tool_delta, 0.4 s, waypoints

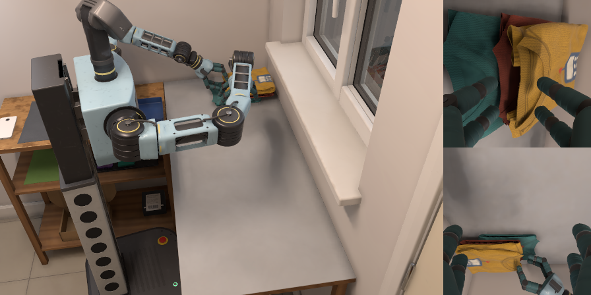R 33 939 1403, -6 91 42, -99 0 -14, 112, tips 18 -66 131, 19 66 131, -19 66 131, -19 -66 131. L -35 1042 1680, 70 70 10, 70 -71 10, 40, tips 19 28 131, 19 -28 131, -19 -28 131, -19 28 131. Base. Camera 1119, -2 65 76, 100 3 0

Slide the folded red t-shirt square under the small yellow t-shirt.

R500500500t500500500i500500500m500500500r500500500 L500483474503500499500t500501500i500499499m500500500r500500500 B500500500
